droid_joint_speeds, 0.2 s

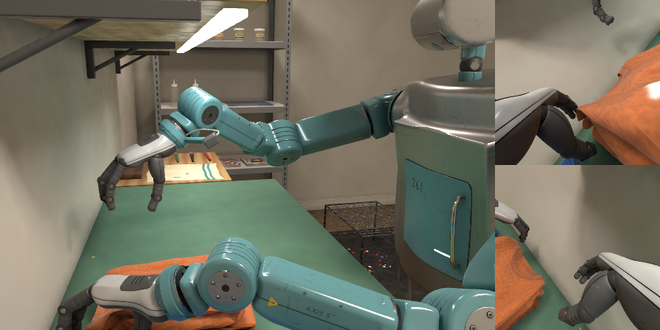R joints 82 12 -48 70 35 -71 26, 724 -73 166, 20 6 -98, 94 26 21, 60, tips 15 9 125, 21 84 126, 4 84 125. L joints 57 16 -26 71 30 -42 1, 752 167 55, 44 -14 -89, -84 28 -47, 60, tips 15 -9 125, 21 -84 125, 4 -84 125. Torso joints 215. Base. Camera 643 661 414, -18 -95 -24, -98 18 0

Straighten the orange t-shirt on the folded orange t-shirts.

[0.00, 0.00, 0.00, 0.00, 0.00, 0.00, 0.00, 0.37, 0.000, 0.000, 0.000, 0.000, 0.000, 0.000, 0.000, 0.000, 0.000, 0.01, -0.03, 0.00, -0.01, -0.03, 0.00, 0.02, 0.38, 0.000, 0.000, 0.000, 0.000, 0.000, 0.000, 0.000, 0.000, 0.000, 0.000, 0.000, 0.000, 0.00]
